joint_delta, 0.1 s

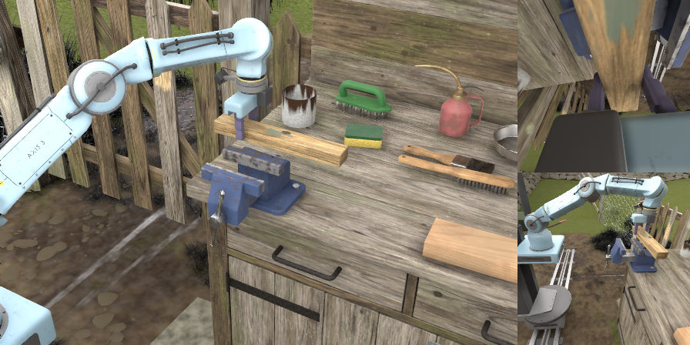R joints 13 55 -34 41 -8 109 20, 672 -272 177, -1 1 -100, -100 0 1, 43. Torso joints 485. Base. Camera -421 -931 890, 72 42 -55, 50 -87 -1

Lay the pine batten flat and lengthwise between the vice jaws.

R501501499499499500499491 B500538500
